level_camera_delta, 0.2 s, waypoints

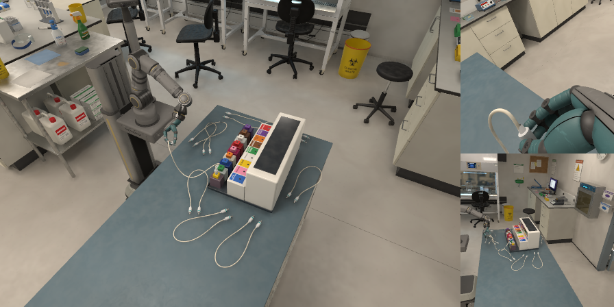R -283 920 956, 24 52 -82, -94 35 -5, 8, tips 13 29 104, 20 50 105, 5 50 105. Base. Camera 1977, -1 72 69, 100 1 0

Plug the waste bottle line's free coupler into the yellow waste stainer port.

R602485460493441494492t502516494i498493498m500493497 B500500500
